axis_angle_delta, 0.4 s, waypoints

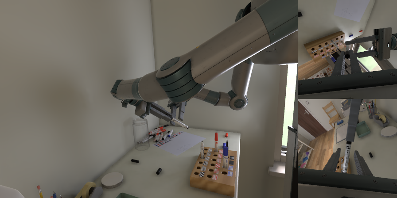R 453 -100 239, 14 85 -50, 69 -44 -57, 47. L 492 -75 267, -72 -35 -60, -7 -82 57, 16. Base. Camera 476 742 530, 12 -97 -21, -99 -11 -8

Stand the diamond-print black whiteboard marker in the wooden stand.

right position: -0.1 -1.1 0.5; gripper: 4.6
left position: 0.5 0.7 0.4; rotation: -0.70 -0.48 0.53 0.1; gripper: 0.9
base: 0.0 0.0 0.0
